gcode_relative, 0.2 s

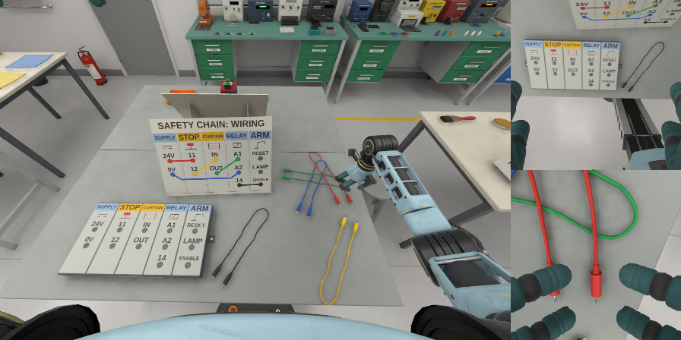R 518 -365 901, -1 0 -100, 20 -98 0, 30, tips 19 -23 109, 19 23 109, -19 23 109, -19 -23 109. L 469 271 1468, 0 0 -100, 0 -100 0, 112, tips 19 66 131, 19 -66 131, -19 -66 131, -19 66 131. Base. Head 0 53. Camera 129 0 1523, 60 0 -80, 0 -100 0

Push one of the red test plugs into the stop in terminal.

T1 G91 G1 X-0.9 Y-0.8 Z-23.3 A0.0 B0.0 C0.0 S25.3
T1 M100 (thumb) 0.0 -1.7 -0.5
T1 M100 (index) 0.0 2.4 -0.3
T1 M100 (middle) 0.0 2.4 -0.3
T1 M100 (ring) 0.0 -2.4 -0.3
T2 G91 G1 X-0.1 Y-0.4 Z0.1
